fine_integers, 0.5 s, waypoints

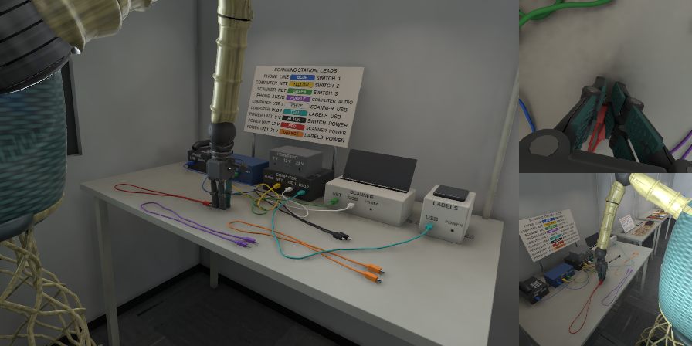R 623 -58 798, 0 0 -100, -98 -20 0, 11. Base. Camera -67 -806 1188, 73 62 -27, 66 -75 4
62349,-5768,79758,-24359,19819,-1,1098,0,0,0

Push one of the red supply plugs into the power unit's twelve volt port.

64205,-5686,82495,-25226,18681,-21,0,0,-1,-1
